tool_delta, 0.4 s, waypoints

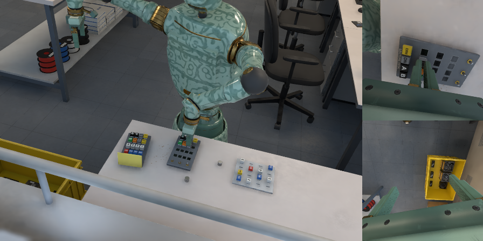R -417 763 1440, 0 100 0, 1 0 -100, 110. L 104 1033 1072, 0 100 -1, -27 -1 -96, 7. Base. Camera 1817, 4 65 76, 100 -7 0

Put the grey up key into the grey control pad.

R499501500500500500500 L501500503501500500502 B500500500
